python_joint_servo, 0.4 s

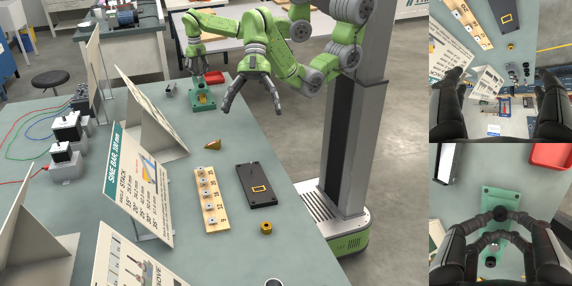R joints 14 -3 90 21 129 137 -72, 533 -305 123, 0 1 -100, -99 -11 0, 20, tips 19 -18 145, 18 18 146, -18 4 140, -18 -4 141. L joints 14 8 53 85 87 150 55, 535 436 284, 30 57 -77, -88 47 0, 126, tips 18 74 147, 18 -74 147, -18 -74 147, -18 74 147. Torso joints 754. Base. Camera 830 1263 737, -18 -82 -54, -96 26 -8
right.servo_j([0.241, -0.057, 1.575, 0.359, 2.249, 2.390, -1.248])
right.gripper.move(0.020)
right.move_thumb(0.019, -0.018, 0.145)
right.move_index(0.018, 0.018, 0.146)
right.move_middle(-0.018, 0.004, 0.140)
right.move_ring(-0.018, -0.004, 0.141)
left.servo_j([0.250, 0.143, 0.927, 1.488, 1.523, 2.616, 0.958])
left.gripper.move(0.126)
left.move_thumb(0.018, 0.074, 0.147)
left.move_index(0.018, -0.074, 0.147)
left.move_middle(-0.018, -0.074, 0.147)
left.move_ring(-0.018, 0.074, 0.147)
torso.move(0.754)
base.move(0.000, 0.000, 0.000)

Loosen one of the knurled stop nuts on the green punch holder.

right.servo_j([0.264, -0.114, 1.693, 0.266, 2.273, 2.336, -2.176])
right.gripper.move(0.005)
right.move_thumb(0.019, 0.021, 0.119)
right.move_index(0.018, -0.034, 0.104)
right.move_middle(-0.018, -0.033, 0.109)
right.move_ring(-0.018, 0.034, 0.109)
left.servo_j([0.249, 0.144, 0.924, 1.489, 1.525, 2.613, 0.960])
